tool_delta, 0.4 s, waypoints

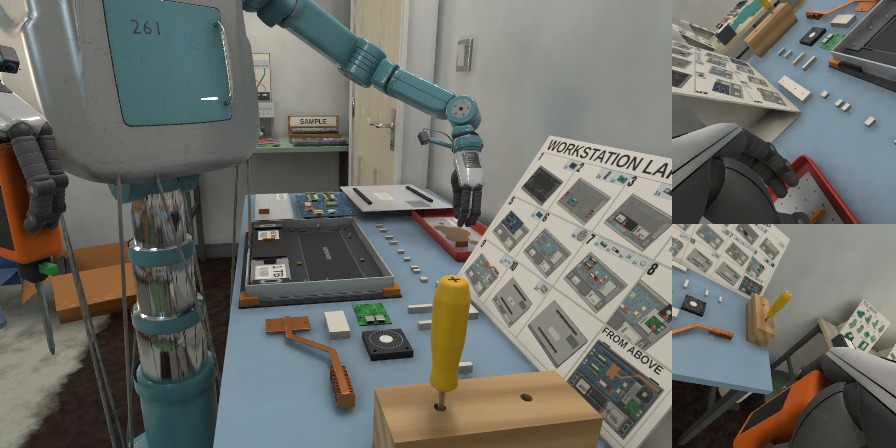R -293 120 416, 1 100 -1, 90 -2 -44, 36, tips 15 19 124, 20 70 125, 4 71 125. L 268 274 925, -3 99 12, -11 -12 99, 25, tips 15 -27 124, 24 -67 125, 7 -67 125. Base. Camera 348, 0 30 95, 100 0 0

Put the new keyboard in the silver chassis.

R500500499500500500485t502529492i499480494m499490496 L628494491501494550499t500500500i500500500m500501500 B500500500
